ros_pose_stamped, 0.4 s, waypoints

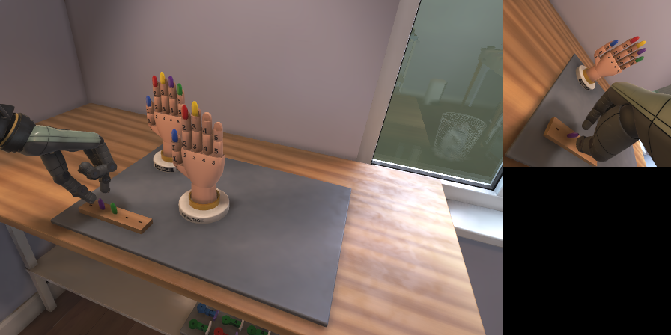R 560 78 832, 6 -34 -94, 99 -10 10, 5, tips 19 39 148, 21 73 150, 8 52 90, -13 49 80. Base. Camera 220 -391 1206, 80 32 -52, 40 -91 6
pose: {position: {x: 0.5601, y: 0.0775, z: 0.8317}, orientation: {x: 0.736, y: 0.653, z: -0.094, w: 0.151}}
gripper: {position: 0.0047}
thumb: {thumb_x: 0.0189, thumb_y: 0.0389, thumb_z: 0.1485}
index: {index_x: 0.0211, index_y: 0.0730, index_z: 0.1499}
middle: {middle_x: 0.0084, middle_y: 0.0522, middle_z: 0.0895}
ring: {ring_x: -0.0133, ring_y: 0.0487, ring_z: 0.0796}
base: {forward: 0.0000, left: 0.0000, turn_left: 0.000}

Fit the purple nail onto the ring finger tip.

pose: {position: {x: 0.5598, y: 0.0772, z: 0.8154}, orientation: {x: 0.738, y: 0.650, z: -0.101, w: 0.151}}
thumb: {thumb_x: 0.0189, thumb_y: 0.0383, thumb_z: 0.1484}
index: {index_x: 0.0209, index_y: 0.0737, index_z: 0.1500}
middle: {middle_x: 0.0083, middle_y: 0.0523, middle_z: 0.0897}
ring: {ring_x: -0.0133, ring_y: 0.0486, ring_z: 0.0789}
